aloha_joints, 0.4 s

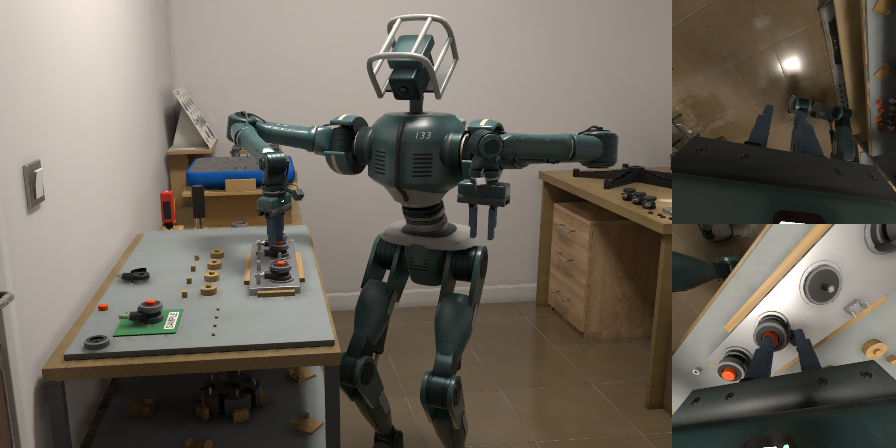R joints 114 63 -121 124 -86 77 -38, 371 -265 94, 0 -1 -100, 100 9 0, 31. L joints 113 74 -103 122 -79 95 48, 360 311 172, -1 -1 -100, 0 -100 1, 31. Torso joints 340. Base. Camera 1883 786 585, -84 -48 -24, -49 87 -2
[1.977, 1.287, -1.799, 2.133, -1.375, 1.652, 0.841, 0.28, 1.989, 1.108, -2.105, 2.159, -1.506, 1.346, -0.670, 0.28, 0.340, 0.000, 0.000, 0.000]

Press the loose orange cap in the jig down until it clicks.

[1.976, 1.276, -1.799, 2.124, -1.373, 1.653, 0.843, 0.28, 1.944, 1.102, -2.124, 2.149, -1.549, 1.304, -0.667, 0.28, 0.340, 0.000, 0.000, 0.000]
